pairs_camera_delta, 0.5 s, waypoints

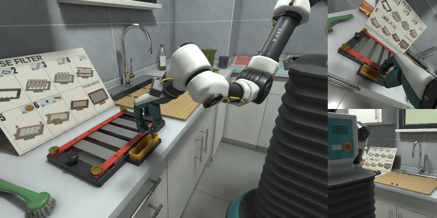R -45 58 524, -3 89 45, -85 -26 47, 7, tips 15 36 124, 24 58 125, 6 58 125, -10 40 65, -22 39 59. Base. Camera 359, -2 -90 -43

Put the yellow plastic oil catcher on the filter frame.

position x=+19 y=-19 z=-20 rotation rx=+0.0 ry=-0.6 rz=-0.3 grip=+65 thumb thumb_x=+0 thumb_y=-39 thumb_z=+0 index index_x=+0 index_y=+36 index_z=+1 middle middle_x=+0 middle_y=+37 middle_z=+0 ring ring_x=+0 ring_y=+0 ring_z=+0 little little_x=+0 little_y=+0 little_z=-1 | base forward=+0 left=+0 turn_left=+0.1
